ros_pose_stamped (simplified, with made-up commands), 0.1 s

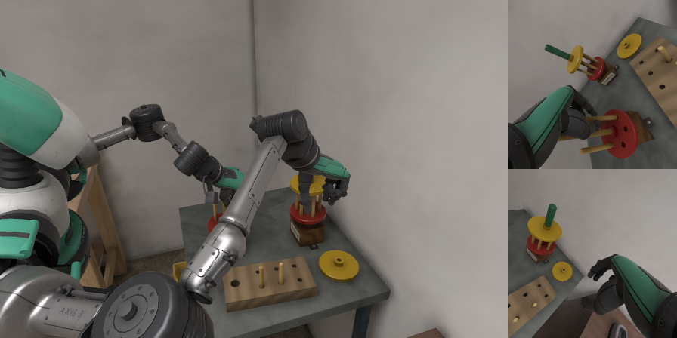R 620 -201 302, 1 0 -100, 99 17 1, 41, tips 15 19 125, 23 74 126, 6 75 125, -10 40 66, -21 39 59. L 510 37 182, 1 34 -94, -100 3 0, 0, tips 15 -34 124, 16 -56 126, 7 -43 71, -10 -40 63, -21 -40 57. Base. Camera 296 -659 687, 32 81 -48, 92 -39 -4
right_pose: {position: {x: 0.6197, y: -0.2006, z: 0.3021}, orientation: {x: 0.646, y: 0.763, z: 0.002, w: 0.006}}
right_gripper: {position: 0.0407}
right_thumb: {thumb_x: 0.0149, thumb_y: 0.0187, thumb_z: 0.1247}
right_index: {index_x: 0.0233, index_y: 0.0740, index_z: 0.1256}
right_middle: {middle_x: 0.0064, middle_y: 0.0748, middle_z: 0.1254}
right_ring: {ring_x: -0.0101, ring_y: 0.0401, ring_z: 0.0659}
right_little: {little_x: -0.0211, little_y: 0.0393, little_z: 0.0594}
left_pose: {position: {x: 0.5095, y: 0.0374, z: 0.1817}, orientation: {x: -0.685, y: 0.707, z: 0.123, w: 0.125}}
left_gripper: {position: 0.0002}
left_thumb: {thumb_x: 0.0153, thumb_y: -0.0345, thumb_z: 0.1244}
left_index: {index_x: 0.0160, index_y: -0.0560, index_z: 0.1255}
left_middle: {middle_x: 0.0066, middle_y: -0.0434, middle_z: 0.0708}
left_ring: {ring_x: -0.0097, ring_y: -0.0404, ring_z: 0.0629}
left_little: {little_x: -0.0209, little_y: -0.0400, little_z: 0.0567}
base: {forward: 0.0000, left: 0.0000, turn_left: 0.000}

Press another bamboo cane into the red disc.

right_pose: {position: {x: 0.6197, y: -0.2008, z: 0.3023}, orientation: {x: 0.646, y: 0.763, z: 0.002, w: 0.006}}
right_gripper: {position: 0.0406}
right_thumb: {thumb_x: 0.0148, thumb_y: 0.0188, thumb_z: 0.1246}
right_index: {index_x: 0.0234, index_y: 0.0740, index_z: 0.1256}
right_middle: {middle_x: 0.0064, middle_y: 0.0744, middle_z: 0.1254}
right_ring: {ring_x: -0.0101, ring_y: 0.0401, ring_z: 0.0656}
right_little: {little_x: -0.0215, little_y: 0.0394, little_z: 0.0586}
left_pose: {position: {x: 0.5122, y: 0.0330, z: 0.1770}, orientation: {x: -0.688, y: 0.705, z: 0.119, w: 0.122}}
left_gripper: {position: 0.0000}
left_thumb: {thumb_x: 0.0151, thumb_y: -0.0371, thumb_z: 0.1244}
left_index: {index_x: 0.0160, index_y: -0.0528, index_z: 0.1245}
left_middle: {middle_x: 0.0066, middle_y: -0.0433, middle_z: 0.0712}
left_ring: {ring_x: -0.0097, ring_y: -0.0404, ring_z: 0.0633}
left_little: {little_x: -0.0210, little_y: -0.0399, little_z: 0.0571}
base: {forward: -0.0001, left: 0.0001, turn_left: 0.000}
